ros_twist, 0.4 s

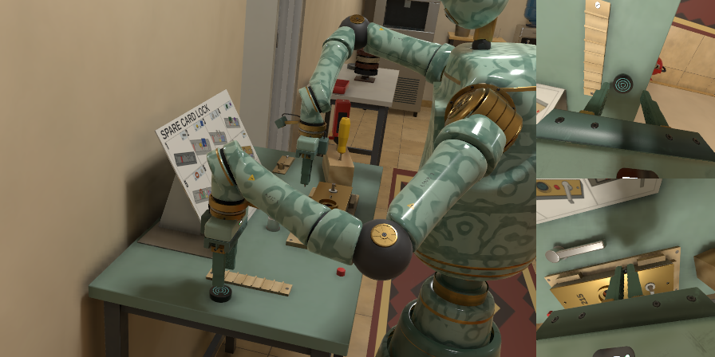R 416 -68 84, 1 -1 -100, 0 -100 1, 8. L 475 395 60, 1 0 -100, -1 100 0, 55. Base. Camera 208 1251 613, 21 -90 -37, -96 -26 8

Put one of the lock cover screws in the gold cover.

right_twist: {linear: {x: -0.091, y: 0.219, z: 0.000}, angular: {x: 0.00, y: 0.00, z: 0.00}}
right_gripper: {position: 0.005}
left_twist: {linear: {x: 0.000, y: 0.000, z: 0.000}, angular: {x: 0.00, y: 0.00, z: 0.00}}
left_gripper: {position: 0.055}
cmd_vel: {linear: {x: 0.000, y: 0.000}, angular: {z: 0.000}}
